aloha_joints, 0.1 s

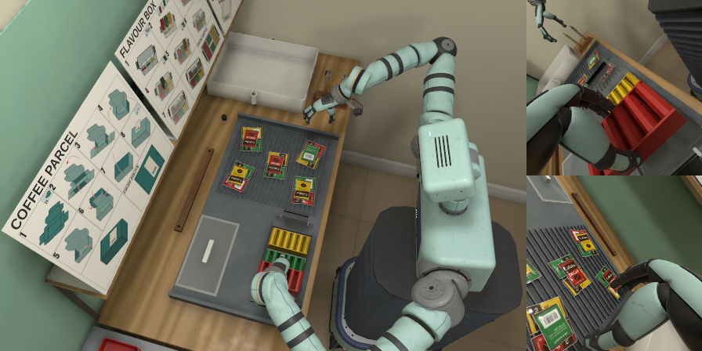R joints 103 118 -84 134 103 -61 53, 442 -340 207, 0 0 -100, 99 17 0, 63, tips 12 1 104, 18 77 106, 3 77 105. L joints 70 71 -44 104 141 -89 -26, 489 191 149, 3 1 -100, 13 99 1, 55, tips 13 -8 105, 18 -76 106, 4 -75 105. Torso joints 154. Base. Camera 497 598 1343, 7 -52 -85, -98 -17 2
[1.226, 1.243, -0.768, 1.820, 2.457, -1.557, -0.455, 0.69, 0.013, -0.008, 0.105, 0.018, -0.076, 0.106, 0.004, -0.075, 0.105, 1.805, 2.056, -1.461, 2.342, 1.796, -1.065, 0.921, 0.78, 0.012, 0.001, 0.104, 0.018, 0.077, 0.106, 0.003, 0.077, 0.105, 0.154, 0.000, 0.000, 0.000]

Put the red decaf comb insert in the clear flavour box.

[1.224, 1.242, -0.768, 1.820, 2.454, -1.555, -0.457, 0.50, 0.013, -0.020, 0.103, 0.017, -0.071, 0.106, 0.003, -0.067, 0.105, 1.805, 2.056, -1.461, 2.342, 1.796, -1.065, 0.922, 0.79, 0.012, 0.001, 0.104, 0.018, 0.077, 0.106, 0.003, 0.077, 0.105, 0.154, 0.000, 0.000, 0.000]
